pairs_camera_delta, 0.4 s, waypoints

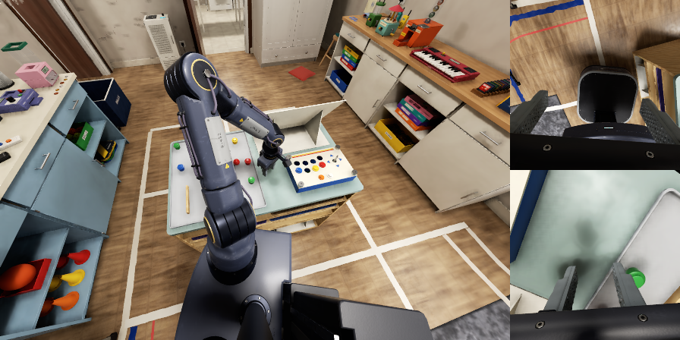R 63 1 792, 0 55 84, -67 62 -40, 42. L -467 331 234, 0 55 83, 12 -83 55, 110. Base. Head -83 57. Camera 754, 0 -55 -83

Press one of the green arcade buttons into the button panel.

R: position x=-81 y=+12 z=-4 rotation rx=-0.1 ry=-0.2 rz=+0.1 | L: position x=+0 y=+0 z=+0 rotation rx=+0.0 ry=+0.1 rz=+0.0 | base forward=+0 left=+0 turn_left=+0.0 | head pan=+0.1 tilt=+0.0
